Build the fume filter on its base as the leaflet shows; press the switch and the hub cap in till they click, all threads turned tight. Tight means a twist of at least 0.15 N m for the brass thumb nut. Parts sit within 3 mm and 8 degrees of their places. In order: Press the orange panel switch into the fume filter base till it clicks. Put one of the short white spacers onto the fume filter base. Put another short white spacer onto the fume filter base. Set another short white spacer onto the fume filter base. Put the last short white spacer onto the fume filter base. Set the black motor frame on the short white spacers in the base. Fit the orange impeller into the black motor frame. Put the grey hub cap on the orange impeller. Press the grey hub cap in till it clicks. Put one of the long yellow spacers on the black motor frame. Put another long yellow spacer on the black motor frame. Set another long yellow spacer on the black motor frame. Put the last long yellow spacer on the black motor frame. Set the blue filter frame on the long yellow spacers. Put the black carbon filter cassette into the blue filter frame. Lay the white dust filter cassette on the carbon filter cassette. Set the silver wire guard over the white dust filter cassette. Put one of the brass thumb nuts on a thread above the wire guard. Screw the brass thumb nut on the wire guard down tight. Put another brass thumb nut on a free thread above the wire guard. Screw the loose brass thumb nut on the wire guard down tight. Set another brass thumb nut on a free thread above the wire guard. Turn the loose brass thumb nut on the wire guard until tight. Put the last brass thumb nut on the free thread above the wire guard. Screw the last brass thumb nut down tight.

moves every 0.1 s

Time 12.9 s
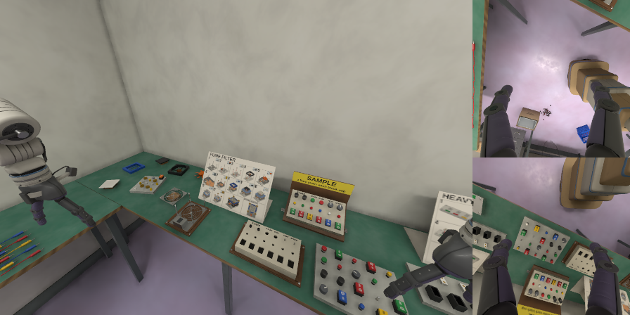C527 R593592286500600500400500505126t500426646i500574647e630512249 L377592330500600500600500495126t500575646i500426647e380514277 E503527

B538567452
B537567452
B539569451
B537567452
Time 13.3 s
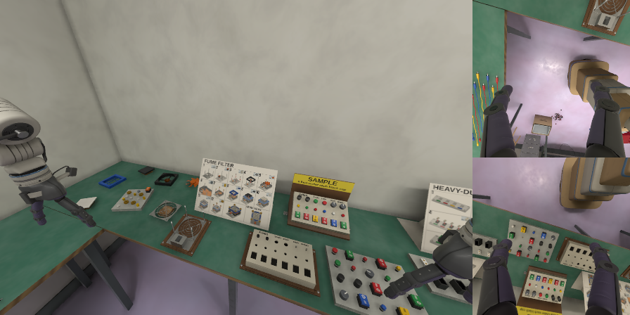C527 R593592286500600500400500505126t500426646i500574647e631512249 L377592330500600500600500495126t500575646i500426647e380514277 E503527

B537566452
B538567452
B537565454
B535563455
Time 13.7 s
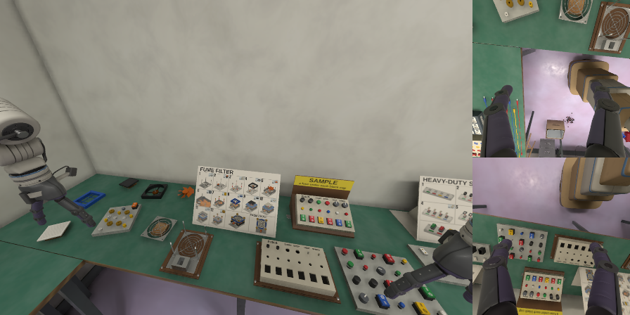C527 R593592286500600500400500505126t500426646i500574647e631512248 L377592330500600500600500495126t500575646i500426647e380514277 E503527

B533561456
B531557459
B530554461
B529553462
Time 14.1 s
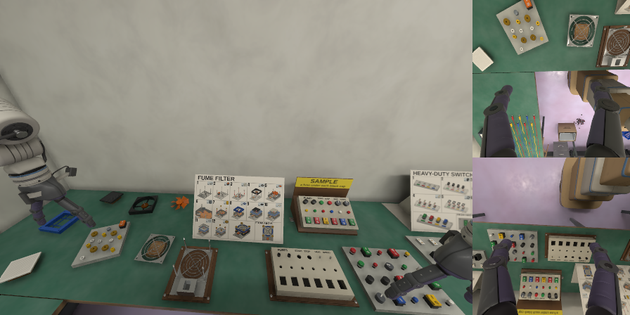C527 R594592286500600500400500505126t500426646i500574647e631512248 L377592330500600500600500495126t500575646i500426647e380514277 E503527

B526548466
B524543470
B521539473
B518534476
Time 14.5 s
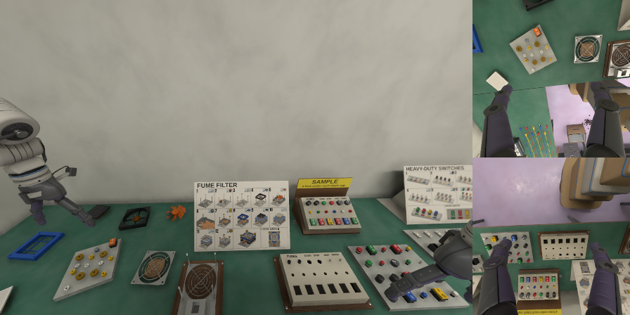C527 R594592286500600500400500505126t500426646i500574647e631512248 L377593330500600499600500495126t500575646i500426647e381514276 E503527

B516530478
B513524483
B510519486
B507514490
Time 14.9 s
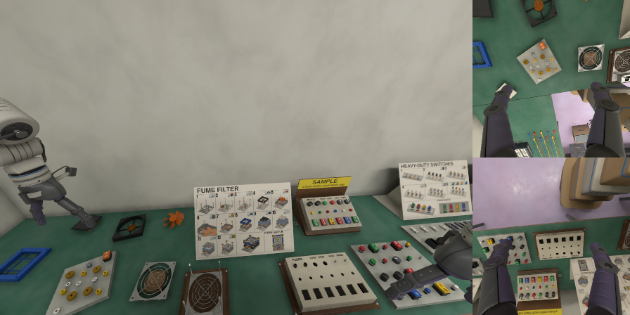C527 R594592286500600500400500505126t500426646i500574647e630512248 L377592330500600500600500495126t500575646i500426647e380514277 E503527

B504508494
hold
hold
hold
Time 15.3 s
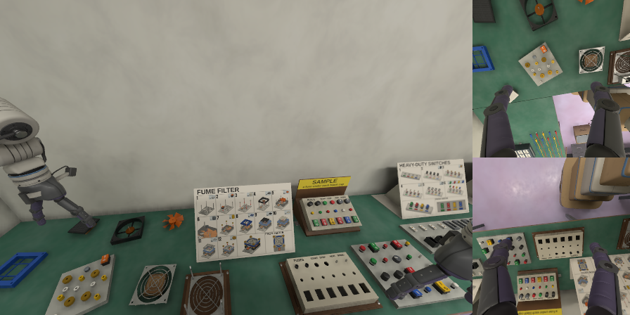C527 R594592286500600500400500505126t500426646i500574647e631512248 L377592329500600500600500495126t500575646i500426647e380514276 E503527

hold
hold
E505506
E525527
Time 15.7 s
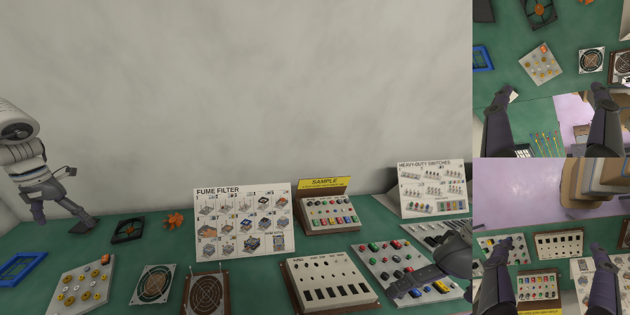C527 R594592286500600500400500505126t500426646i500574647e631512248 L377592330500600500600500495126t500575646i500426647e380514277 E503528

E553557
E579586
E589597
E579586
